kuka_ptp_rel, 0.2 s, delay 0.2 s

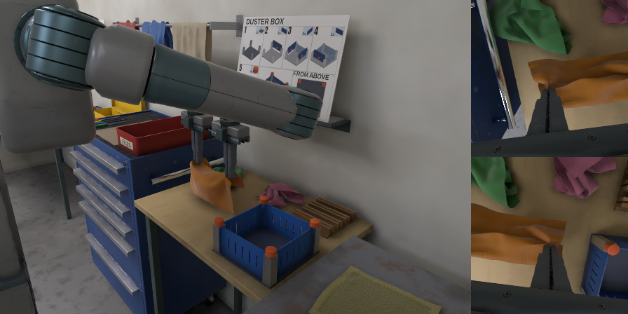R joints 72 18 -89 102 72 -89 78, 535 -5 985, 0 0 -100, 12 -99 0, 2. L joints 77 39 -97 116 -106 81 -94, 514 169 984, 0 0 -100, 13 -99 0, 2. Torso joints 878. Base. Camera -32 -847 1428, 54 77 -36, 82 -57 1

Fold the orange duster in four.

R: PTP_REL {A1 -1.10, A2 0.35, A3 -0.64, A4 1.43, A5 -1.29, A6 0.26, A7 1.27}
R: GRIP(1.7)
L: PTP_REL {A1 -1.21, A2 0.06, A3 -0.61, A4 1.28, A5 -1.75, A6 -0.30, A7 1.57}
L: GRIP(1.2)
